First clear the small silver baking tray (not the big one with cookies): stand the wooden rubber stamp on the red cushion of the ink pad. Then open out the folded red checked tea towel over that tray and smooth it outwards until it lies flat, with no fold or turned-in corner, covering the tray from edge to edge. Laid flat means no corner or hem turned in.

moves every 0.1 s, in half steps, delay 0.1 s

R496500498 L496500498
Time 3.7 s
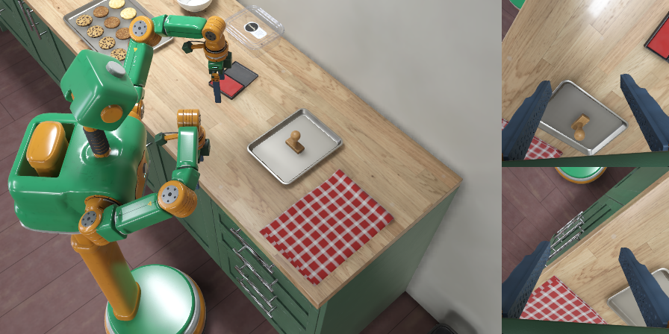C556 R453838467500600499508501600080e448789418 L467829537500600500507500600080e418781547

L498500497
L502500496498496497500
L509500492495492489500
L518502487492486484500
L526500481487480480500e489510509
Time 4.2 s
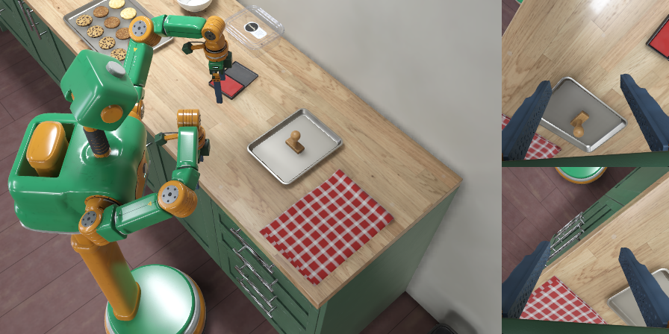C556 R453838467500600499508501600080e448789418 L468829536504600499504501600080e417781547

L535498473480476475500e483512511
L543492463473474468500e481518514
L550484455466470465500e478526518
L553474445458466463500e481532519
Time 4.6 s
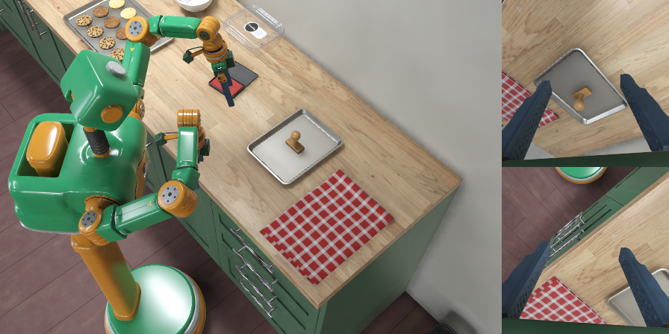C556 R453838467500600499508501600080e448789418 L476829531524596486488517598080e413784550

L558460438448466462500e482538521
L562442433441470459500e487542520
L564424436441472454500e490546518
L565408450444478448500e493548516
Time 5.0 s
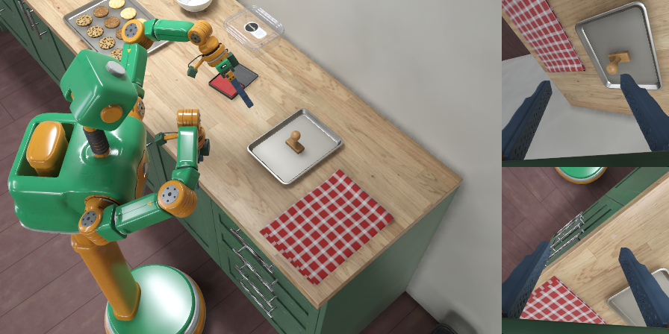C556 R453838467500600499508501600080e448789418 L491818516560570462476561575080e409794555

L567392472456484438500
L567378498477488422500
R499500498 L558376521503490411500
L539382528524490407500e508528505
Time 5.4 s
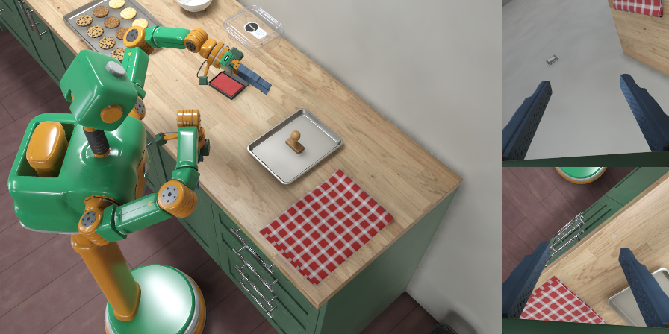C556 R453838467500600499508501600080e448789418 L505798513585528456501583555080e409800556

L514392519540492406500e507522503
L489406497552496410500
L469426472562500414500
L450452446569506414500e513516501
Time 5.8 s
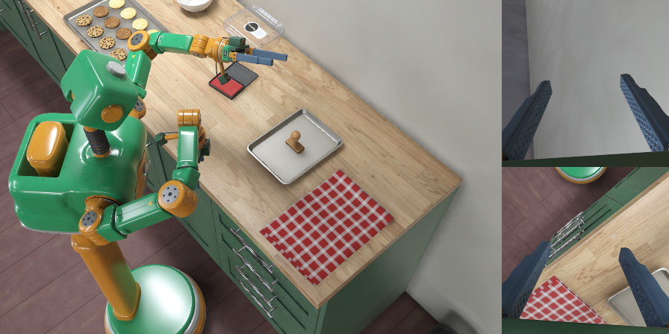C556 R454838467500600499508501600080e448789418 L509775516589478459546547575080e411805557

L435486423574516418500e514518503
L423524404578524425500e513516499
L415560398578530432500
L407592400580538436500
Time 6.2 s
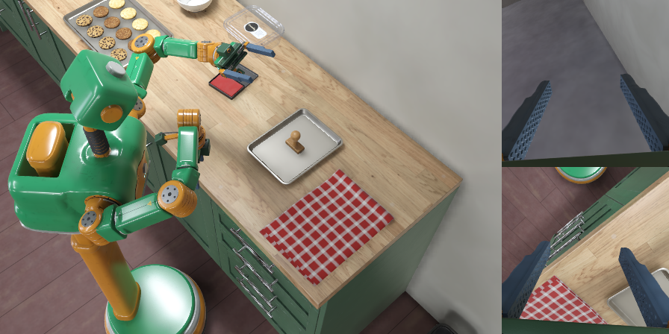C556 R453838467500600499508501600080e448789418 L497771501562460432560468573080e413808557

L404614411582544442500e523516495
Re499498503 L414626434581546449500e527510495
L426630457583544452500e536508494
Re499504503 L438636477592544454500e542502488
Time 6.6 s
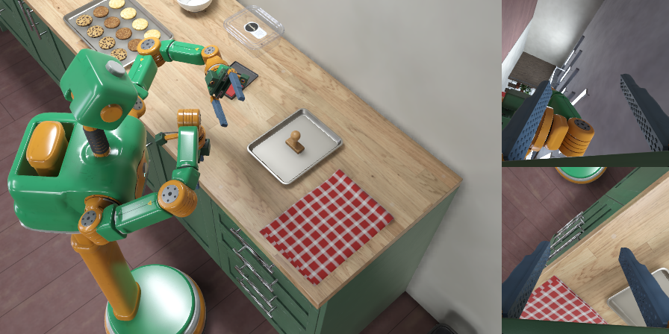C556 R453838467500600499508501600080e448789418 L479792483525490404548415521080e417811556

L470620505587534462500e547494485
Re499500503 L497600530585524466500e544484484
L517582550582514470500e540476482
L531562568582504472500e538474481
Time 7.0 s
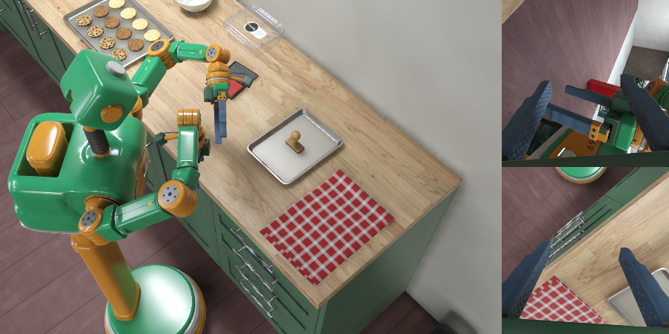C556 R454838467500600499508501600080e448789418 L471819482505549413518414453080e426810554

L540538579576496474500e529468482
L545516587570490475500e524466482
L544498588564484479500e518466484
L539482584556480479500e514466484
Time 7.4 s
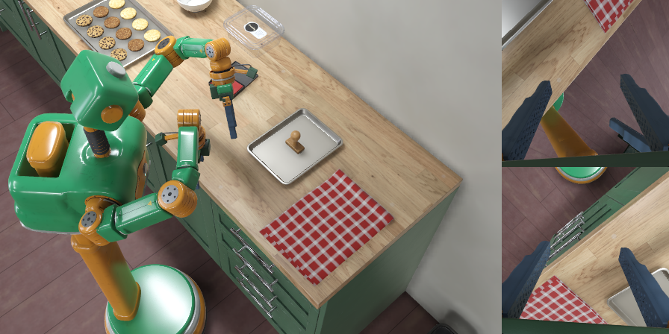C556 R453838467500600499508501600080e448789418 L480829500519587454506452413080e432803550

L532470577549480481500e509472487
L523464566542480483500e506470487
L515464554534482486500
L510468543526484489500
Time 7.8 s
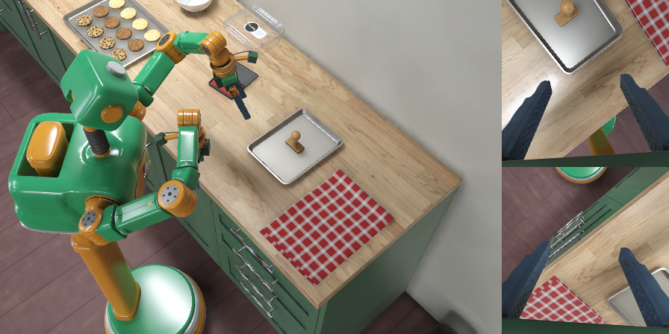C556 R454838467500600499508501600080e448789418 L487822519535593496518489402080e434795547

L506474532520488490500
L502482518512492493500
L499492506505496497500
hold
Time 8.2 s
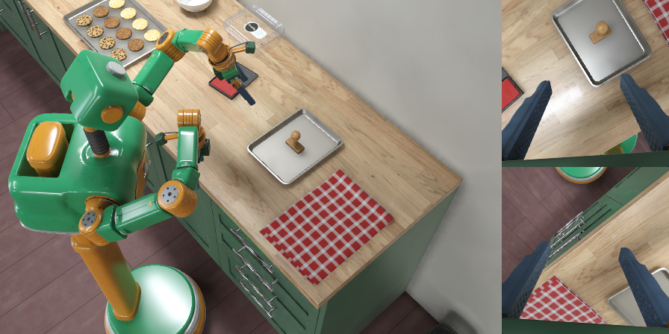C556 R453838467500600499508501600080e448789418 L489818526540591511526500403080e434793546

hold
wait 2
L495498496
hold
L495498496
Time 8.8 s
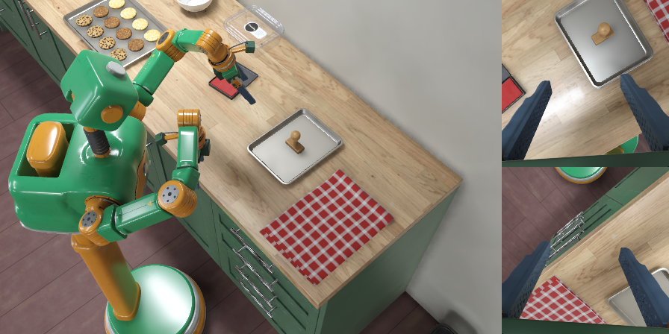C556 R453838467500600499508501600080e448789418 L489818526540591511526500403080e434793546

hold
L498500497
hold
R496502498 L498502497
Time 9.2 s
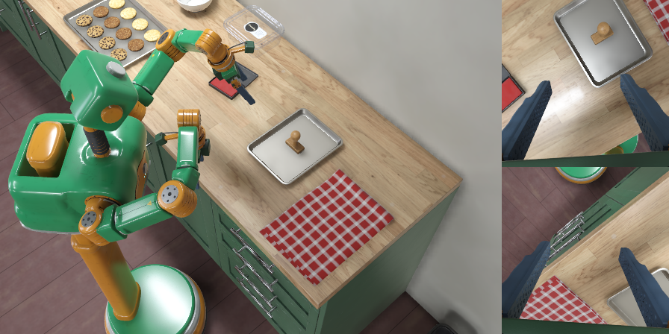C556 R453838467500600499508501600080e448789418 L489818525540591511526500403080e434793546

R496512498e501514502 L496510498e500512500
R498526497e501528502 L497524499e500526500
R498538497e501538502 L497536499e500538500
R499548498e503544501 L498548497e499546503
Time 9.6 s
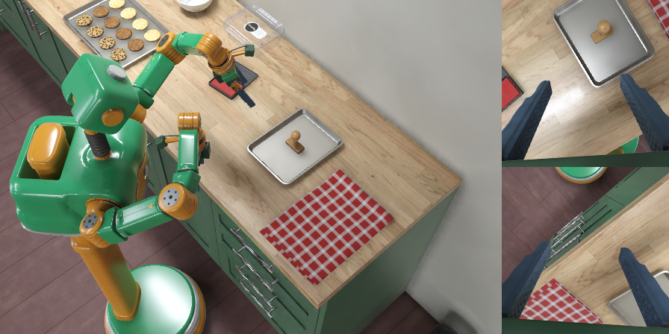C556 R453843467500600499508501600080e448792418 L488822525540591511526500403080e434796546

R497546499e503544501 L498548497e499544503
R496540498e501540502 L496540498e498540501
R496538498e500538500 L496536498e500538500
R496538498e500538500 L496536498e500538500
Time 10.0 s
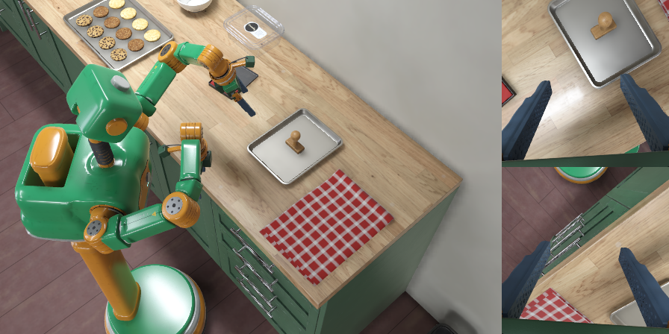C556 R453854467500600499508501600080e449804418 L488833525540591511526500403080e434807546

R496536498e499538503 L498534497e500538500
R499538498e499540503 L499538498e500540500
R499538498e499540503 L497538499e500542500
R496540498e501542502 L496538498e500542500
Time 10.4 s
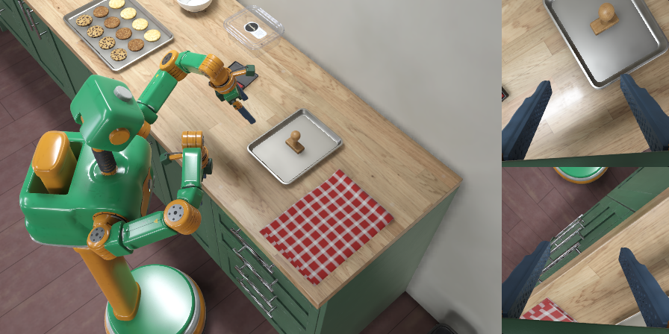C556 R454861467500600499508501600080e448810418 L489840525540591511526500403080e434814546

R496540498e501542502 L498540497e500542500
R499536498e499540503 L499538498e502540499
R499530498e498536504 L497530499e502538496
R496520498e497526502 L496516498e502526496
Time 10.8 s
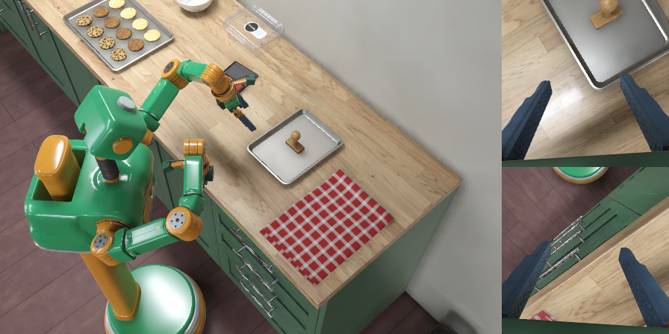C556 R454870467500600499508501600080e448819418 L489849525540591511526500403080e434823546

hold
R498500497 L498500497
hold
hold
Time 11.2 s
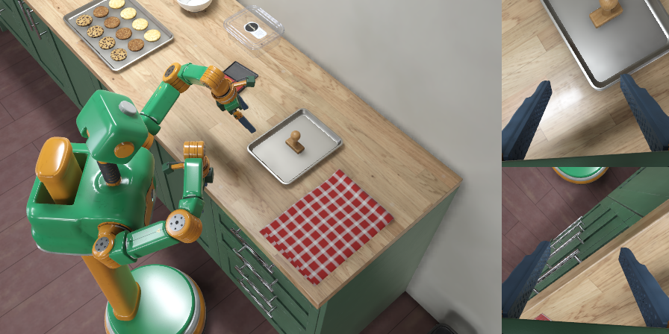C556 R453871467500600499508501600080e448822418 L488850525540591511526500403080e434826546

R512494490501516497500 L517504494502498496495
R528488480503532493495 L540508489502498492484e510492489
R543482471503546489500 L559512482503498489500
R552476463501558487497 L572516479503496486500
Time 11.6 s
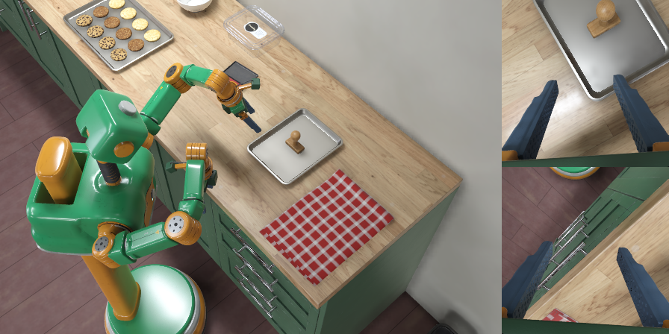C556 R458869464503600500524499597075e448821416 L495852524543589512527500404064e436825544

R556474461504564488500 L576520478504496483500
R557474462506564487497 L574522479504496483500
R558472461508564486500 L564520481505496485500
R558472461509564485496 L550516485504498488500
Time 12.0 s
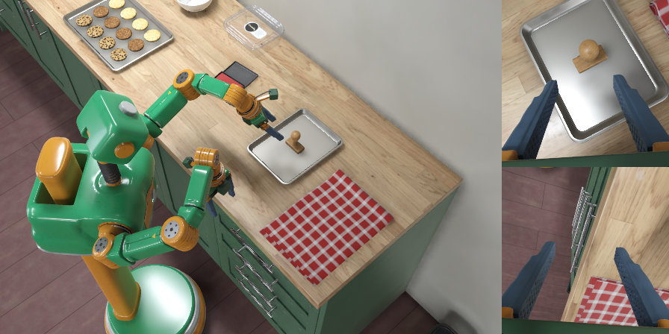C556 R473863455513599500571490570069e446818410 L513857520552584518532501405064e444826537

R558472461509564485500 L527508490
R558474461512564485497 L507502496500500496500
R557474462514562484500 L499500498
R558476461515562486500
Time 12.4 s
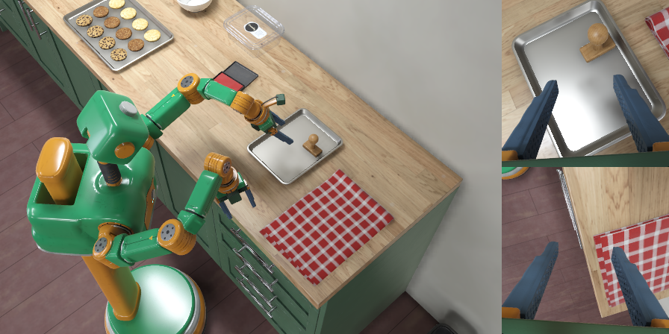C556 R486857447524597500594477527062e445816407 L517858519555582519532500405064e446827535

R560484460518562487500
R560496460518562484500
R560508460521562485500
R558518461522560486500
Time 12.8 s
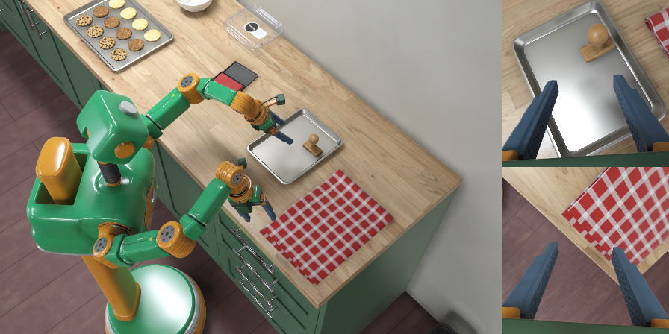C556 R498855439532595500593469483062e445816406 L517858519555582518532500405064e446827535

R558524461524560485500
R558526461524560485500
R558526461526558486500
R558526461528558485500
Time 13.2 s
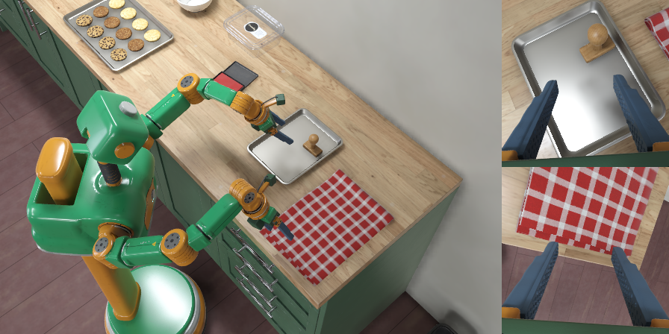C556 R512860431541591500571468437062e446820403 L517858519555582518532500405064e446827536

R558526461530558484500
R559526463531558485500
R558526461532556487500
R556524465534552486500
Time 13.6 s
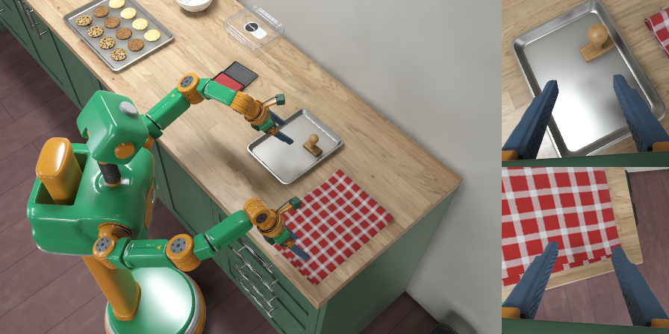C556 R525866422550587500533481407062e449826402 L517858519555582518532500405064e446827536

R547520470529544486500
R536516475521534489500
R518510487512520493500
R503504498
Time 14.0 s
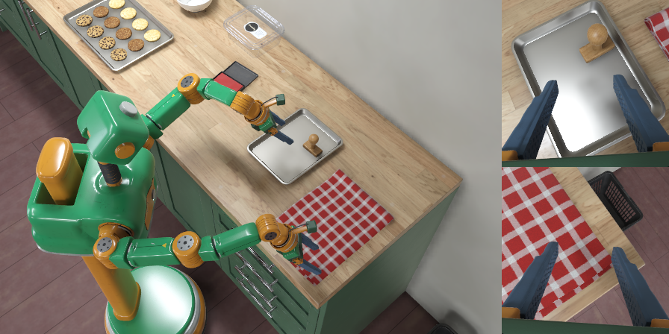C556 R535870416557582501501500400062e451831407 L517858519555582518532500405064e446827536

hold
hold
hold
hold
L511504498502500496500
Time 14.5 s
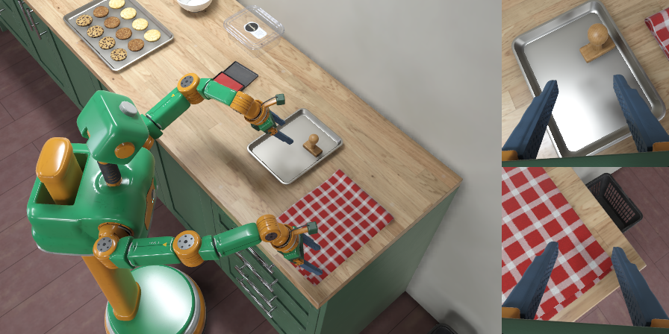C556 R536870416557582500501500400062e451831407 L517858519555582518532500405064e446827536

L525510498503502493500
L539514499503502489500
L549518500503502486500
L552520500505502485500
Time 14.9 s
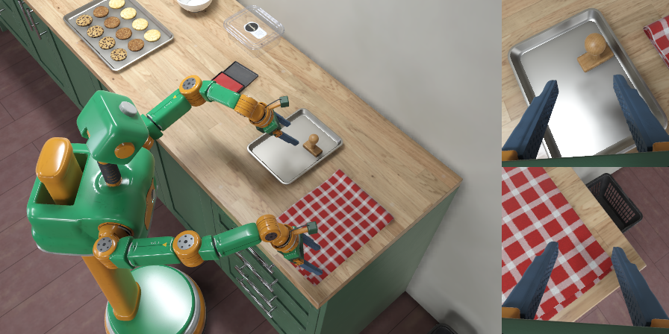C556 R536870416558582500501500400062e451831407 L524861519560578520531500405064e448829533

L552520500504502483500
L546522502503502486500
L537524503504502491500
L531526504
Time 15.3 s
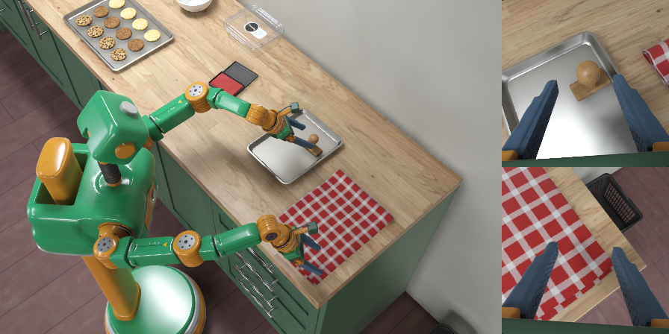C556 R536870416558582500501500400062e451831407 L535865520566572521530500405064e451832531

L527524505
L520522506499500498500
L514518503
L506508501
